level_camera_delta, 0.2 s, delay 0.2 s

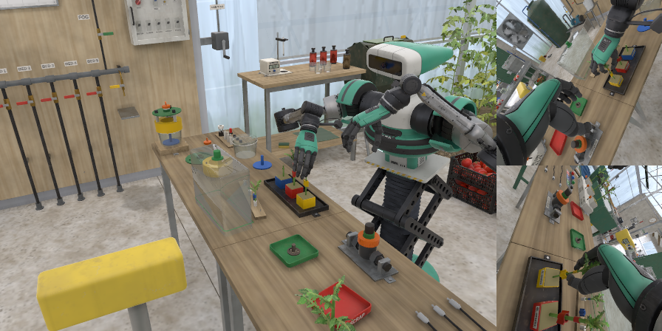R 164 606 1249, -26 96 -9, -3 -10 -99, 29, tips 28 34 123, 20 62 126, 4 93 125, -12 93 121, -27 95 107. L 314 464 1106, -6 100 -4, 98 5 -19, 58, tips 15 -10 124, 21 -83 126, 4 -83 126, -12 -84 122, -28 -85 109. Base. Camera 743, -2 42 91, 100 5 0

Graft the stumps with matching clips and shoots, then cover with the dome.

R500500500500500500519t493483502i500505500m500500500r500500500l500500500 L500500500500500500499t500500500i500500500m500500500r500500500l500499500 B500500500
